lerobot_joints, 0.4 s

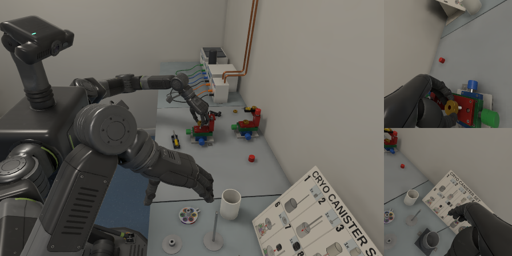R joints 92 67 -40 117 -90 104 -145, 382 -306 358, 0 0 -100, 98 20 0, 96, tips 15 -12 123, 21 106 124, 4 106 125, -13 107 122, -28 104 102. L joints 49 66 -41 102 76 -62 -22, 507 349 103, 17 17 -97, -71 70 0, 21, tips 15 -29 124, 24 -65 126, 6 -66 125, -10 -42 56, -22 -42 51. Torso joints 297. Base. Camera 382 -626 746, 7 82 -57, 100 -8 2
{"right_j1.pos": 91.8, "right_j2.pos": 67.5, "right_j3.pos": -40.5, "right_j4.pos": 116.6, "right_j5.pos": -90.2, "right_j6.pos": 104.3, "right_j7.pos": -145.4, "right_grip.pos": 100, "right_thumb_x.pos": 15.0, "right_thumb_y.pos": -12.0, "right_thumb_z.pos": 123.1, "right_index_x.pos": 21.1, "right_index_y.pos": 105.7, "right_index_z.pos": 124.2, "right_middle_x.pos": 4.0, "right_middle_y.pos": 106.3, "right_middle_z.pos": 125.3, "right_ring_x.pos": -12.5, "right_ring_y.pos": 106.7, "right_ring_z.pos": 121.6, "right_little_x.pos": -28.1, "right_little_y.pos": 104.4, "right_little_z.pos": 102.2, "left_j1.pos": 49.4, "left_j2.pos": 66.3, "left_j3.pos": -41.1, "left_j4.pos": 102.0, "left_j5.pos": 75.8, "left_j6.pos": -62.3, "left_j7.pos": -21.9, "left_grip.pos": 22, "left_thumb_x.pos": 14.9, "left_thumb_y.pos": -29.1, "left_thumb_z.pos": 124.1, "left_index_x.pos": 23.9, "left_index_y.pos": -65.0, "left_index_z.pos": 125.6, "left_middle_x.pos": 5.7, "left_middle_y.pos": -66.1, "left_middle_z.pos": 125.1, "left_ring_x.pos": -10.0, "left_ring_y.pos": -42.0, "left_ring_z.pos": 56.1, "left_little_x.pos": -21.8, "left_little_y.pos": -41.7, "left_little_z.pos": 50.8, "t1.pos": 297.3, "forward.pos": 0.0, "left.pos": 0.0, "turn_left.pos": 0.0}

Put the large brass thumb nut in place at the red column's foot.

{"right_j1.pos": 91.8, "right_j2.pos": 67.5, "right_j3.pos": -40.5, "right_j4.pos": 116.6, "right_j5.pos": -90.2, "right_j6.pos": 104.3, "right_j7.pos": -145.4, "right_grip.pos": 100, "right_thumb_x.pos": 14.9, "right_thumb_y.pos": -12.0, "right_thumb_z.pos": 123.1, "right_index_x.pos": 21.1, "right_index_y.pos": 105.6, "right_index_z.pos": 124.3, "right_middle_x.pos": 3.9, "right_middle_y.pos": 106.3, "right_middle_z.pos": 125.3, "right_ring_x.pos": -12.6, "right_ring_y.pos": 106.7, "right_ring_z.pos": 121.6, "right_little_x.pos": -28.2, "right_little_y.pos": 104.3, "right_little_z.pos": 102.2, "left_j1.pos": 49.6, "left_j2.pos": 66.1, "left_j3.pos": -41.2, "left_j4.pos": 101.9, "left_j5.pos": 75.5, "left_j6.pos": -62.5, "left_j7.pos": -21.7, "left_grip.pos": 7, "left_thumb_x.pos": 15.9, "left_thumb_y.pos": -48.1, "left_thumb_z.pos": 118.1, "left_index_x.pos": 21.9, "left_index_y.pos": -53.0, "left_index_z.pos": 121.6, "left_middle_x.pos": 5.6, "left_middle_y.pos": -57.5, "left_middle_z.pos": 121.8, "left_ring_x.pos": -10.1, "left_ring_y.pos": -42.6, "left_ring_z.pos": 56.0, "left_little_x.pos": -21.1, "left_little_y.pos": -40.9, "left_little_z.pos": 51.5, "t1.pos": 297.3, "forward.pos": 0.1, "left.pos": 0.0, "turn_left.pos": 0.0}
